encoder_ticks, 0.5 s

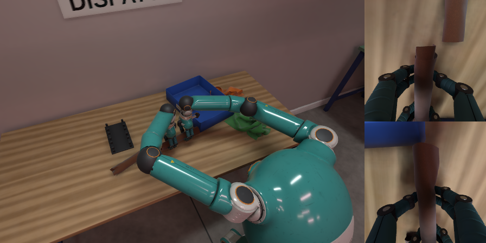R joints 116 12 -69 50 85 -94 -119, 559 110 51, 3 0 -100, -100 -1 -3, 21, tips 0 -18 145, 12 19 147, -12 21 147. L joints 118 66 -93 91 -76 79 49, 557 213 51, 1 0 -100, 100 1 1, 20, tips 0 17 144, 12 -19 147, -12 -20 147. Torso joints 410. Base. Camera -77 572 977, 57 -40 -72, -56 -83 1
3370,2188,1268,2617,3020,977,699,21,0,-18,145,12,19,147,-12,21,147,3395,2795,989,3083,1185,2946,2607,20,0,17,144,12,-19,147,-12,-20,147,410,0,0,2048

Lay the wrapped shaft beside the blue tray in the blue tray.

3385,2207,1278,2665,3021,958,736,6,0,13,128,12,-7,135,-12,-7,135,3418,2820,999,3122,1182,2959,2630,5,0,-12,129,12,7,135,-12,7,135,410,0,0,2048
